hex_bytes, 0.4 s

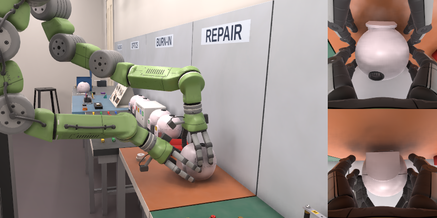R 83 362 896, 78 58 23, -29 0 96, 115, tips 18 -66 147, 18 65 147, -18 68 147, -18 -65 147. L 118 327 912, 13 99 4, -29 0 96, 111, tips 18 64 147, 18 -64 146, -18 -64 146, -18 63 147. Base. Camera 402, 0 19 98, 100 -2 0

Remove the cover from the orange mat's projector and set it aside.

80080080080080080037D80084F80280078C80180080080080086A7FF8008008008008008004398026B77F58009BF7A28009CF7A88006387AA800800800
